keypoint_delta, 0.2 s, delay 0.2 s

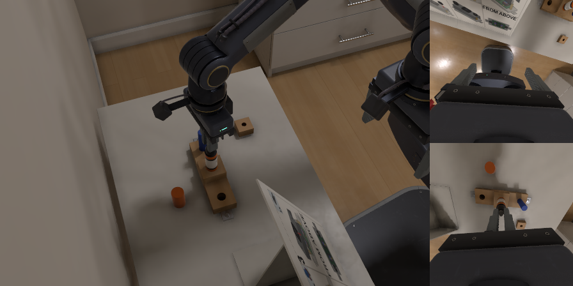R -37 818 583, -1 100 0, -49 0 87, 11. L 255 634 446, 0 100 0, -49 0 87, 110. Camera 951, -3 82 58, 100 3 0

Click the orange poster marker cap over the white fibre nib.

R501492500505500491493500511 L500500500500500500500500500
